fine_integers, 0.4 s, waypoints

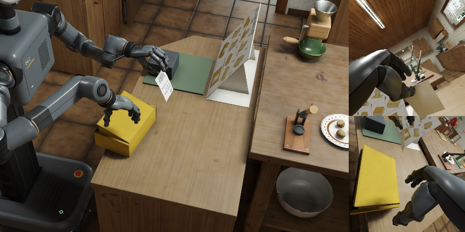R 474 -116 988, -7 -6 -100, 73 68 -9, 84, tips 17 -3 124, 28 97 125, 6 97 125, -17 97 121. L 561 150 1021, 75 -22 -63, -64 4 -77, 25, tips 16 -25 124, 25 -66 124, 6 -66 125, -14 -66 121. Base. Camera 861 -1195 2179, -12 69 -72, 98 21 4
47426,-11647,98763,-12439,-28418,1213,8375,1679,-326,12360,2815,9679,12472,560,9720,12476,-1708,9698,12118,56084,14968,102132,-16197,18720,-9918,2472,1648,-2496,12365,2528,-6638,12447,560,-6599,12472,-1426,-6591,12127,0,0,0

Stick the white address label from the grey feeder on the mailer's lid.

44988,-7585,98289,-13510,-28145,923,8811,1682,-554,12307,2805,9850,12462,560,9932,12423,-1697,9875,12106,57009,16363,103059,-16171,18721,-9921,2578,1741,-2431,12340,2517,-6662,12451,560,-6615,12479,-1421,-6608,12132,1,0,-2
